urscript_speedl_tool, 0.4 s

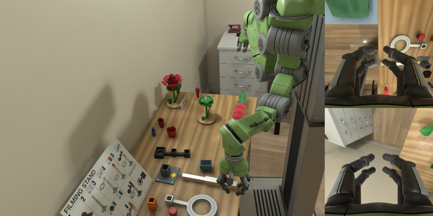R 386 756 1662, -10 86 50, -25 47 -85, 17, tips 18 -17 147, 18 16 146, -18 16 146, -18 -16 146. L 140 839 675, 0 100 0, -93 0 36, 18, tips 18 17 146, 18 -17 147, -18 -17 147, -18 17 147. Base. Camera 1094, -8 56 82, 99 14 0

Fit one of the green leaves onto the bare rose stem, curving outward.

speedl(in_tool([0.037, 0.077, 0.126, -0.54, 0.21, 0.02]), a=5) # right
rq_move(220) # right
set_thumb([0.000, 0.000, 0.000]) # right
set_index([0.000, 0.000, 0.000]) # right
set_middle([0.000, 0.000, 0.000]) # right
set_ring([0.000, 0.000, 0.000]) # right
speedl(in_tool([0.000, 0.000, 0.000, 0.00, 0.00, 0.00]), a=5) # left
rq_move(219) # left
set_thumb([0.000, 0.000, 0.000]) # left
set_index([0.000, 0.000, 0.000]) # left
set_middle([0.000, 0.000, 0.000]) # left
set_ring([0.000, 0.000, 0.000]) # left
set_base([0.000, 0.000, 0.000])
